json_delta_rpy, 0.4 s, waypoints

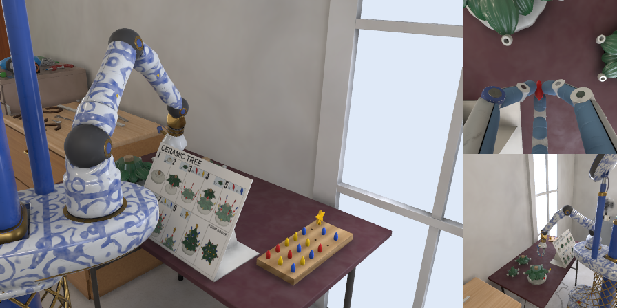R 376 408 865, -6 23 -97, 99 -12 -9, 9, tips 0 -14 146, 10 6 146, -10 6 146. Base. Camera -10 -1055 1514, 37 85 -37, 92 -39 1

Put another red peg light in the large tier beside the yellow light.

{"arm": {"position": {"x": -60.1, "y": 34.1, "z": -7.8}, "rotation": {"roll": 1.1, "pitch": 0.8, "yaw": 0.2}, "grip": 0.00, "thumb": {"thumb_x": 0.0, "thumb_y": 7.8, "thumb_z": -3.5}, "index": {"index_x": -10.1, "index_y": -6.0, "index_z": -6.0}, "middle": {"middle_x": 10.0, "middle_y": -6.0, "middle_z": -5.0}}, "base": {"forward": -0.1, "left": 0.1, "turn_left": 0.0}}
